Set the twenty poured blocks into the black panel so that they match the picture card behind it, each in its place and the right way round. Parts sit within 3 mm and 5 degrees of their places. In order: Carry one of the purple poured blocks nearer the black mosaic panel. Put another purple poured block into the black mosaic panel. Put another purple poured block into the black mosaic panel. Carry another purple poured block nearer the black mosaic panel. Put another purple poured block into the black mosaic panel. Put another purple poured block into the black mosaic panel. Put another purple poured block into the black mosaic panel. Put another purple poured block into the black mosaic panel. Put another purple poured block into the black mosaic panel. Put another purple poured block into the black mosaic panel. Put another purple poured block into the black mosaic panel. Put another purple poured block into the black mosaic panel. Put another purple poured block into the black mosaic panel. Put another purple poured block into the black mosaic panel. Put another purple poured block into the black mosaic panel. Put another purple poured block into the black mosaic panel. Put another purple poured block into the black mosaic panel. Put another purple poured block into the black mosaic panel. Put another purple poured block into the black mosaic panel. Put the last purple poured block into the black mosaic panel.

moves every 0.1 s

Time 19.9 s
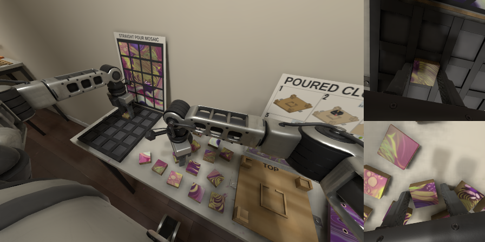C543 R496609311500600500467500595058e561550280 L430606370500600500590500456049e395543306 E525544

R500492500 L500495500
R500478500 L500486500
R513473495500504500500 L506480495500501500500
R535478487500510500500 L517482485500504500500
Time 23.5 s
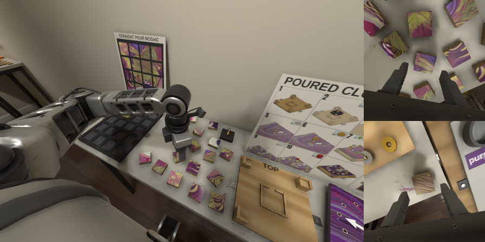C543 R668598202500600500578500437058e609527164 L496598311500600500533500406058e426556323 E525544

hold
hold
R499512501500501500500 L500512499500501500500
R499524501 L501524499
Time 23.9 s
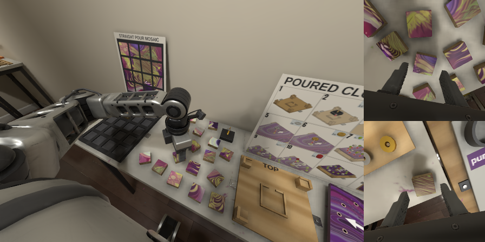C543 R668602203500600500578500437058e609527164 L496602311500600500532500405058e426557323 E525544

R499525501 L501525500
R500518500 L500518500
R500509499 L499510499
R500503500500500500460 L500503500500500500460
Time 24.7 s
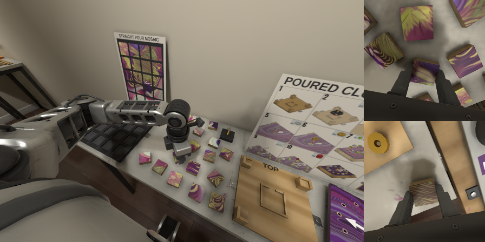C543 R668608203500600500578500437041e611528166 L496608311500600500532500405041e425560321 E525544

R500486500500500500490 L500491500
R497474503 L499483501
R483472517500498500500e493498491 L496476505500498500500e497484505
R467478531500495500500e493499491 L490473511500496500500e491482503
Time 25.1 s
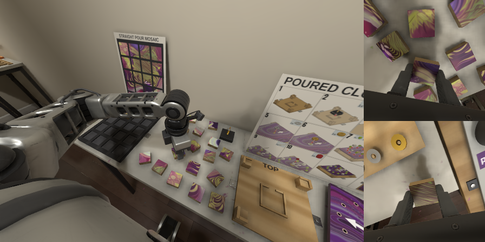C543 R663599208500600501579500439041e609527163 L495600313500600500534500406041e425557322 E525544

R456488540499493500500e496499495 L481481522500494500500
R450496543500492501500 L473492531500492500500
R448500544500492501500 L470498536500490500500
R448500543500491501500 L470499536500489500500
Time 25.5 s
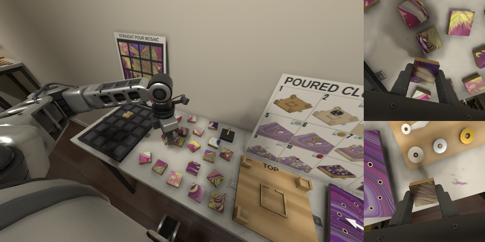C543 R644596224500600500585500447041e608526163 L485597324500600500544500410041e414551319 E525544

R447501543500491501500 L470500536500489500500
R446501542501490500500 L469500536500488500500
R446500541500490500500 L469500536500487500500
R446500540500490501500 L469500536501487501500
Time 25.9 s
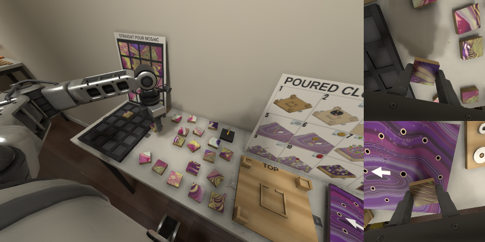C543 R618596244501600500592499462041e614529171 L471596342501600499561499421041e405547314 E525544

R445501540500489501500 L470500536501487501500
R444500539500489501500 L470500536500487500500
R444500538500489500500e517519554 L469500536500487500500
R444500537501489500500e512516560 L469500536501487500500
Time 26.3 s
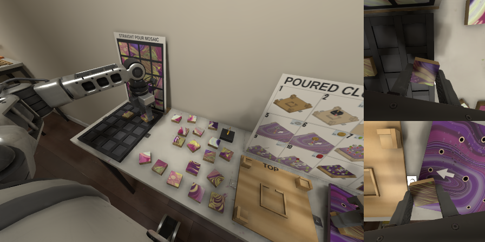C543 R594597261501600500597499477041e622537191 L457597357500600499576499435041e402545312 E525544

R444500537501489500500e506516567 L470500536501488500500
R442500535500488501500e499517571 L470500536501489500500
R442500535500488501500e490517574 L470500536500489500500
R442500534500489500500e483514573 L470501535500490501500
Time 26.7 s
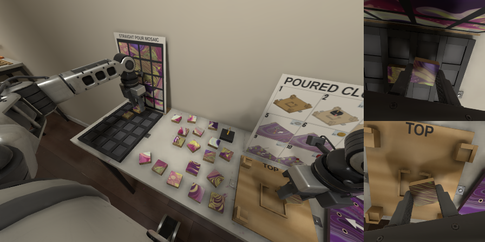C543 R569597276500600500600500494041e622544222 L444597373501600499586499449041e403545313 E525544

R441500534500489500500e475510572 L474503531501492501500
R440500533500489501500e467507568 L479507526501494500500
R439500532500490501500 L486510517501496500500
R439500530501490501500 L493512508
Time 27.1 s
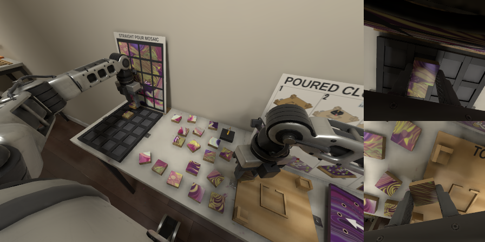C543 R544597290500600499600500510041e608547252 L436600382500600500590500456041e407546316 E525544

R439500530501490500500 L498508502500499501500
R439500530501491500500 L500503500
R439500529501491501500
R439500527500491501500
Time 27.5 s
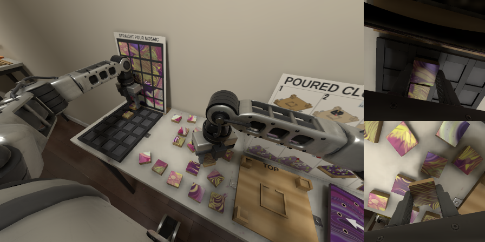C543 R521597301501600500598499522041e586548272 L436601383500600500590500456041e408546316 E525544

R440502525500492501500
R444505523501494501500
R460512516501496501500
R479517508501497501500
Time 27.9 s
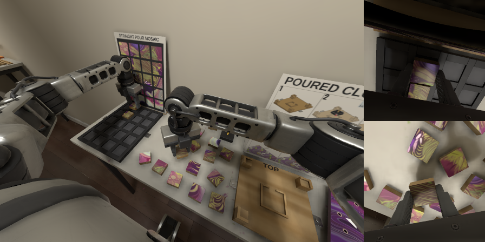C543 R497600311501600499595499531041e563547280 L436601383500600500590500456041e408546316 E525544

R493513503
hold
hold
hold
R500506500 L500504499
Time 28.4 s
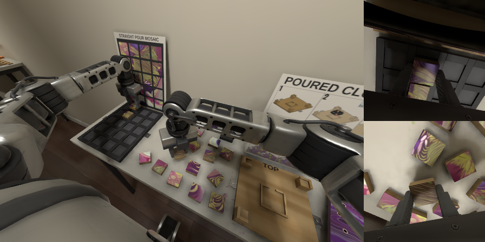C543 R496602311500600500595500532041e561549280 L436601383500600500590500456041e408546316 E525544

R500512500 L500508499
R500513500 L500508500
R500510500 L500507500
R500508500 L500506500
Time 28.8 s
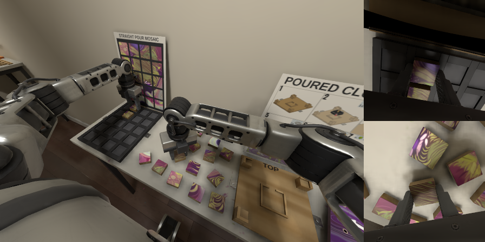C543 R496607311500600500595500532041e561551280 L436604383500600500590500456041e408547316 E525544

R500506500 L500505500
L500503500
hold
hold
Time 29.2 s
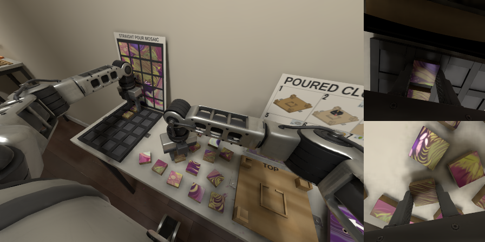C543 R496608311500600500595500532041e561552280 L436606383500600500590500456041e408548316 E525544

hold
R500502500500500500517 L500500500500500500510
L500500500500500500508
hold
hold
